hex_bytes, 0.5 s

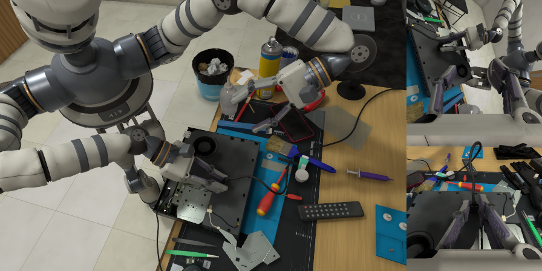R -17 586 254, 80 55 -24, -29 0 -96, 19. L 60 442 358, -85 50 -15, -51 -73 46, 75. Camera 1440, -8 82 56, 100 10 0

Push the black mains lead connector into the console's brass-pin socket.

8007FF7F97FD7F27FFB6C800800800800800800606
